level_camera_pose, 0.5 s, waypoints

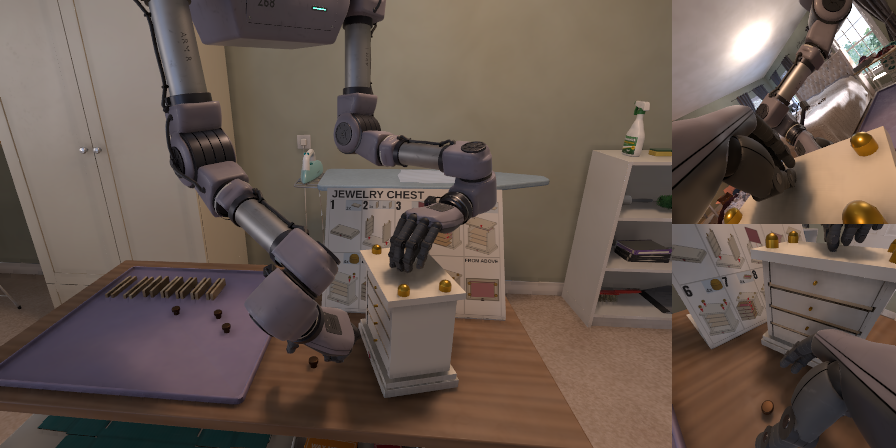R -42 441 569, -28 85 45, 92 11 37, 83, tips 15 -1 124, 25 95 126, 5 98 125, -11 40 66, -27 38 59. L 109 300 605, -45 81 -37, 63 58 52, 0, tips 16 -41 123, 21 -56 125, 5 -56 125, -12 -56 122, -30 -58 110. Base. Camera 1329, -1 35 94, 100 2 0
R489610392472585545592511537083t500500500i500500500m500500500r500500500l500500500 L527575401455581463563558552000t500500500i500500500m500500500r500500500l500500500 B500500500

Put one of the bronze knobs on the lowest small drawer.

R488610396487597519592504538043t500521500i498479500m500479500 L527577402456582463563557552033t493534503
